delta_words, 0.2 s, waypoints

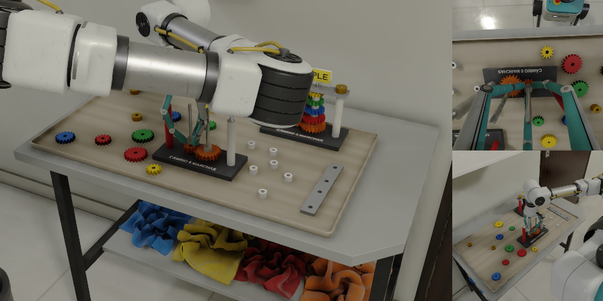R -76 676 1068, 0 100 0, -53 0 85, 17, tips 0 -14 199, 13 8 199, -13 8 199. Base. Camera 739, 0 55 83, 100 0 0

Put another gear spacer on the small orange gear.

R up 50 tipaway 0 open 5t500496500i503501500m496501500 B500500500
